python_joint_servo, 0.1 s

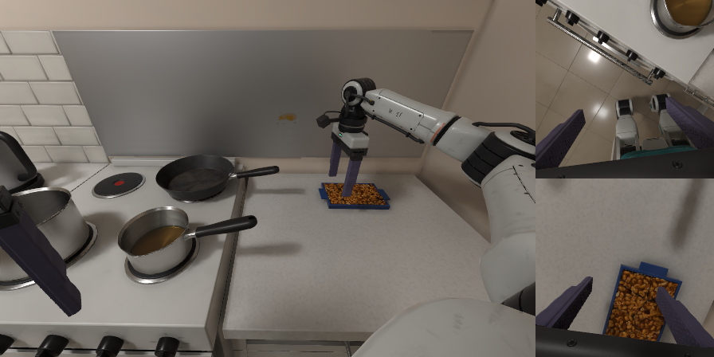R joints 96 78 -84 76 -92 102 -59, 427 -573 96, 0 0 -100, 83 -55 0, 100. L joints 129 30 -96 106 -54 94 -105, 361 95 229, 0 0 -100, 0 -100 0, 128. Torso joints 326. Base. Head -39 32. Camera 139 -56 447, 66 -54 -53, -63 -78 0
right.servo_j([1.680, 1.359, -1.463, 1.321, -1.605, 1.782, -1.027])
right.gripper.move(0.100)
left.servo_j([2.248, 0.523, -1.676, 1.842, -0.945, 1.646, -1.829])
left.gripper.move(0.128)
torso.move(0.326)
base.move(0.000, 0.000, 0.000)
head.move(-0.682, 0.553)

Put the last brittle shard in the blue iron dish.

right.servo_j([1.737, 1.388, -1.415, 1.410, -1.593, 1.894, -0.966])
left.servo_j([2.248, 0.524, -1.676, 1.842, -0.946, 1.646, -1.829])
